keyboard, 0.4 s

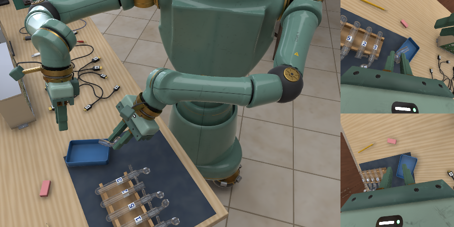R -275 559 463, -10 93 -34, -47 25 84, 28. L -140 604 435, -63 74 -22, -54 -22 81, 16. Camera 1527, 0 75 66, 100 0 0

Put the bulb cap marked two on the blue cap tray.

L> a36 f11 w15 k10 e11 x16
